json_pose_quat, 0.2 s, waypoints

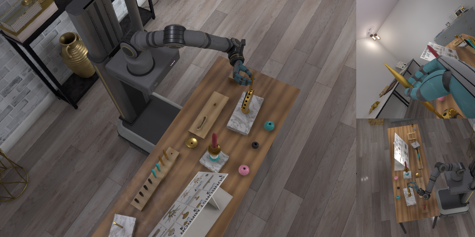R 614 94 1040, 98 -21 5, -21 -98 3, 8, tips 13 30 105, 19 51 106, 3 50 105. Base. Camera 851 -629 2103, -33 34 -88, 83 55 -10
{"arm": {"position": [0.614, 0.094, 1.040], "rotation": [0.086, 0.688, -0.063, 0.718], "gripper": 0.008, "thumb": [0.013, 0.030, 0.105], "index": [0.019, 0.051, 0.106], "middle": [0.003, 0.050, 0.105]}, "base": [0.000, 0.000, 0.000]}

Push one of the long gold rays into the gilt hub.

{"arm": {"position": [0.614, 0.094, 1.016], "rotation": [0.085, 0.692, -0.064, 0.714], "gripper": 0.000, "thumb": [0.013, 0.034, 0.104], "index": [0.018, 0.048, 0.106], "middle": [0.003, 0.049, 0.104]}, "base": [0.000, 0.000, 0.001]}
